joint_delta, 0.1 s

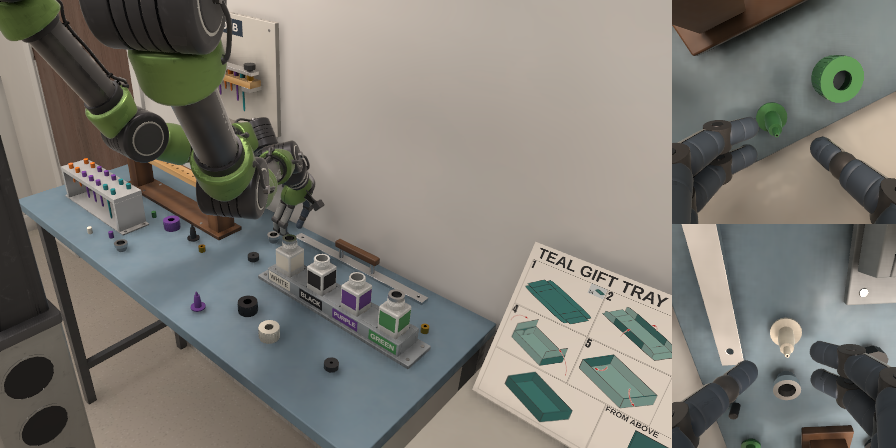R joints -34 26 54 -18 -42 -137, 592 115 71, -1 17 -98, -100 -6 0, 39, tips 0 -28 146, 12 27 146, -12 27 146. L joints 1 24 56 -49 -60 -103, 653 325 71, 8 15 -99, 49 85 17, 38, tips 0 28 145, 12 -27 147, -12 -27 147. Torso joints 816. Base. Camera -260 -781 804, 65 57 -50, 67 -74 3

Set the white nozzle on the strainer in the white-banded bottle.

R500505480495514507495t500505500i500496500m500496500 L500500500500500500499t500499500m500500500 B500500500
